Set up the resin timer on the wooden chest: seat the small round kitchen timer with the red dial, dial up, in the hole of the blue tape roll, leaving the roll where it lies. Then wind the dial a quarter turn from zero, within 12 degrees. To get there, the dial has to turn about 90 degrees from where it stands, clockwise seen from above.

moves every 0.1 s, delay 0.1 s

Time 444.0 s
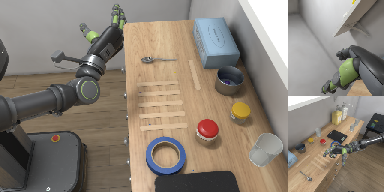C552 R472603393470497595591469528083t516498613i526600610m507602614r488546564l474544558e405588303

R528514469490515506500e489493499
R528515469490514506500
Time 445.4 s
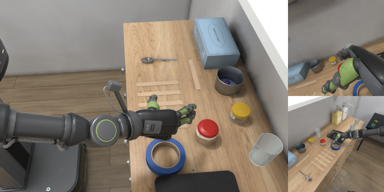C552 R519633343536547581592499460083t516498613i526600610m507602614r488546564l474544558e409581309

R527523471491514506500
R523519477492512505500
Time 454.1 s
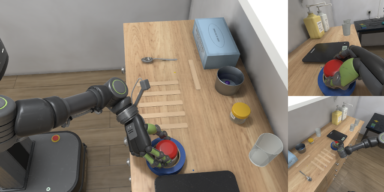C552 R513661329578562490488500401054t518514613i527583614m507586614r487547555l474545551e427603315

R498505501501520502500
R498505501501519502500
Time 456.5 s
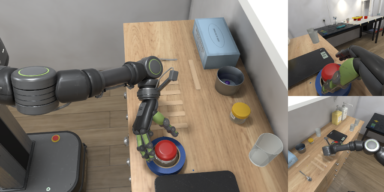C552 R510656331557563447431500427083t517497614i526597611m507601615r488546559l475544555e439608339

R476475523e495468504
R476479522l500500501e494470506
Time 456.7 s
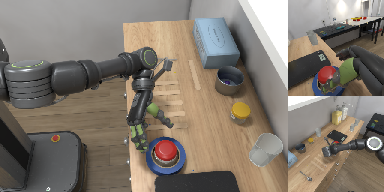C552 R506651336557563447431500427083t516498614i526598610m507602614r488546560l474543556e439602338

R479483519r500500502e495476508
R485488515l500500501e496483507
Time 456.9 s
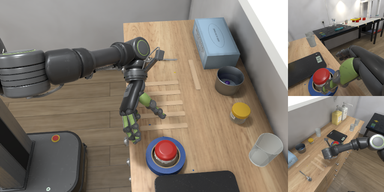C552 R501647340557563447431500427083t516498614i526599610m507602614r488546561l474543556e437595339

R490493510e498490505
R495497505r500500502l500501501e499495503
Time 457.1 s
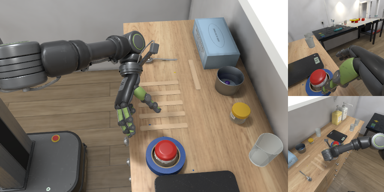C552 R498645343557563446431500427083t516498614i526599610m507602614r488546562l474543557e436591341

hold
hold
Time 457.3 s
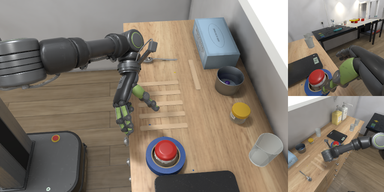C552 R497644344556563446431500427083t516498614i526599610m507602614r488546563l474543557e436590342

hold
hold
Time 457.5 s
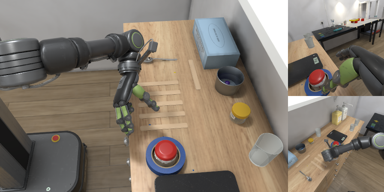C552 R497644343556563446431500428083t516498614i526599610m507602614r488546564l474544558e436590342

hold
hold
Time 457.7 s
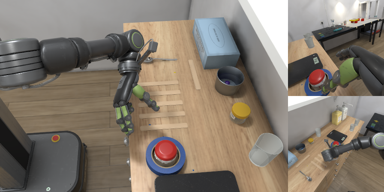C552 R497644343556563446431500428083t516498614i526599610m507602614r488546564l474544558e436590342

hold
hold
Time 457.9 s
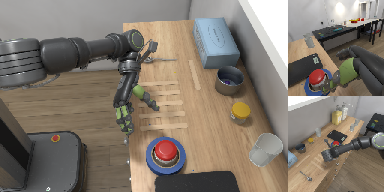C552 R497644343556563446431500428083t516498614i526599610m507602614r488546564l474544558e436590342

done
